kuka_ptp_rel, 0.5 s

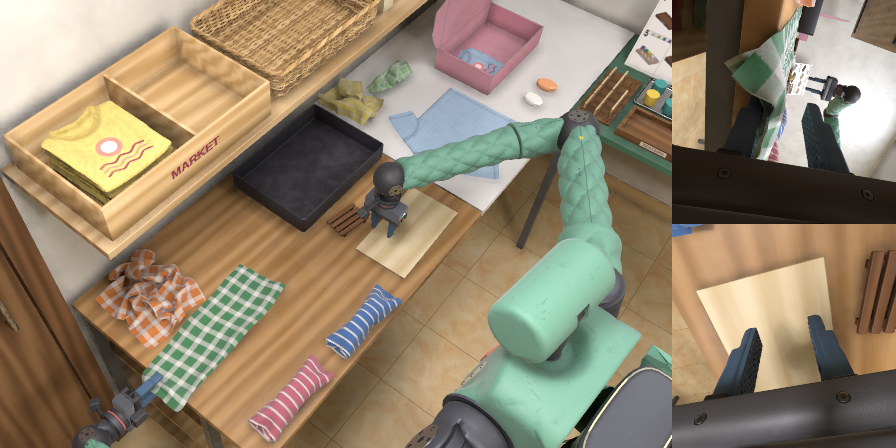R joints 80 62 -92 122 80 -83 -35, 639 -287 917, 0 0 -100, 100 9 0, 43. L joints 28 53 -37 76 146 -74 -10, 769 414 818, 10 -99 -11, 1 -11 99, 35. Torso joints 695. Base. Camera -25 700 2474, 39 -46 -80, -73 -68 4

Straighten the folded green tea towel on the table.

L: PTP_REL {A1 -0.06, A2 -0.26, A3 0.02, A4 -0.46, A5 0.04, A6 -0.30, A7 -0.16}
L: GRIP(22.1)
